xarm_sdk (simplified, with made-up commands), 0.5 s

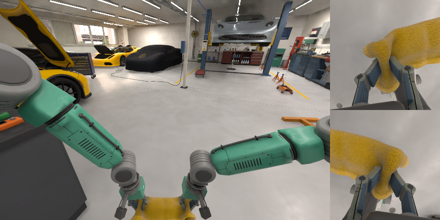R 430 -83 722, 0 14 -99, 0 -99 -14, 12. L 429 96 722, 0 -14 -99, 0 -99 14, 12. Base. Head 0 26. Camera 136 0 1276, 90 0 -44, 0 -100 0
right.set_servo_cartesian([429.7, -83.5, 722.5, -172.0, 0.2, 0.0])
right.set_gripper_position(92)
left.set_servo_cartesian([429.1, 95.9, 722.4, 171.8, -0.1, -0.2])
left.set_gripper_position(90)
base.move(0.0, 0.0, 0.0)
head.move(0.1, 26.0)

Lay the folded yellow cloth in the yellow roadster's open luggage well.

right.set_servo_cartesian([429.6, -84.0, 722.5, -172.0, 0.1, 0.4])
right.set_gripper_position(51)
left.set_servo_cartesian([429.2, 95.5, 722.6, 171.9, -0.1, 0.2])
left.set_gripper_position(46)
base.move(163.3, 0.4, 1.0)
head.move(0.2, 26.1)
